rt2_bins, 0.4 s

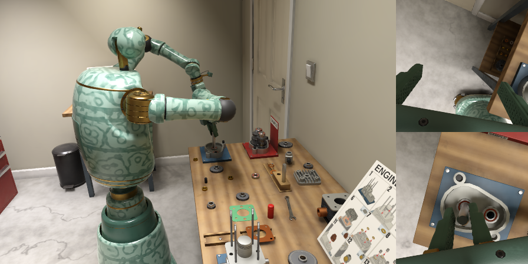R 480 -8 105, 29 4 -96, 16 -99 1, 22. L 549 234 199, 26 -6 -96, -20 -98 0, 110. Base. Camera -164 -1302 691, 37 85 -37, 91 -42 -6

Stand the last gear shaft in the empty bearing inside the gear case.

0 129 120 170 128 128 122 165 128 128 128 128 128 128 0 128 128 128
